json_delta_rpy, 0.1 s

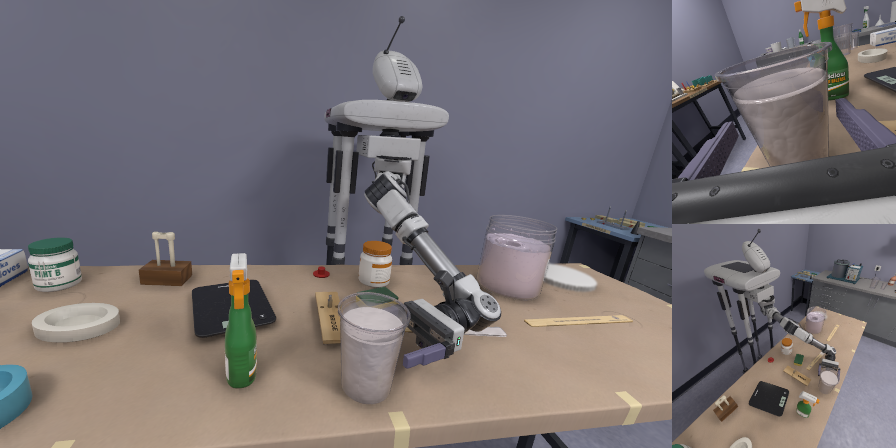R 929 -212 89, 30 -95 -2, -95 -30 -1, 110. Base. Camera 1370 -392 421, -95 16 -28, 15 99 6

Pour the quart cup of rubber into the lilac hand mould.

{"arm": {"position": {"x": 3.6, "y": -9.6, "z": -1.1}}}
